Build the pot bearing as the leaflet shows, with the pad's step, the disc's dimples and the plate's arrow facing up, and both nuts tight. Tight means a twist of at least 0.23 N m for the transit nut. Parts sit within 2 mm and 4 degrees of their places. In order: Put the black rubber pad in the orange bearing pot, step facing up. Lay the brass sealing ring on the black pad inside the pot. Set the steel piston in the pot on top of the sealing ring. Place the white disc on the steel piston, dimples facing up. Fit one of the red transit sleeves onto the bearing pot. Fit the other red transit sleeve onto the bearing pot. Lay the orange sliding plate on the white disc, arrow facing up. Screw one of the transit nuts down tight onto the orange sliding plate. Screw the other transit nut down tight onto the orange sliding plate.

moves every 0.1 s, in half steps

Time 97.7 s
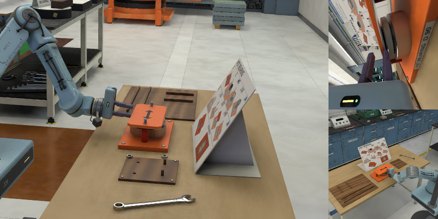C518 R479648679598513487487599502020e382579710

R476494502500500502500
hold
hold
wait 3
R500502502
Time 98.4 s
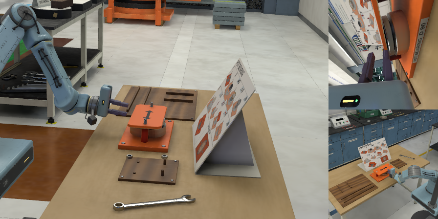C518 R476648679598514487486599502020e380578710

R502502502
hold
hold
hold
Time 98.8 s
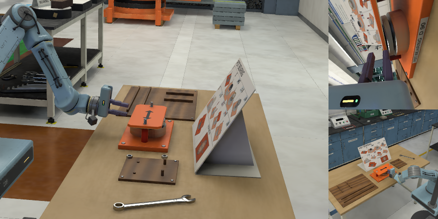C518 R476648680598514487486599502020e380578710

R496494499514502508506
R493488497527504516500
R493482493532506519500
R493484495532506519500
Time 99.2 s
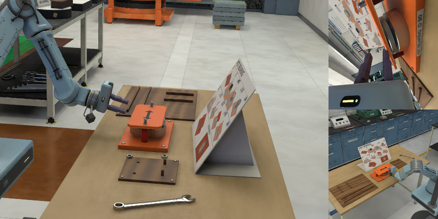C518 R475645679595527488476595521026e381567702

R492484491532506519500
R496482487532508519500
R497484482532508519500
R497486480532508519500
